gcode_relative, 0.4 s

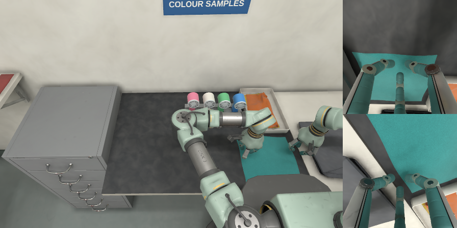R 390 -186 59, 2 1 -100, 87 50 2, 26, tips 0 -21 146, 18 11 147, -18 10 147. L 387 52 61, -1 -3 -100, 87 49 -2, 26, tips 0 21 147, 18 -10 147, -19 -10 147. Base. Camera -50 390 892, 63 -1 -78, -4 -100 -2

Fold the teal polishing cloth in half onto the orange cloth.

T1 G91 G1 X-2.5 Y0.3 Z-0.7 A0.1 B0.1 C-0.5 S26.2
T2 G91 G1 X-0.6 Y0.9 Z-0.2 A-0.1 B0.1 C-0.2 S26.2
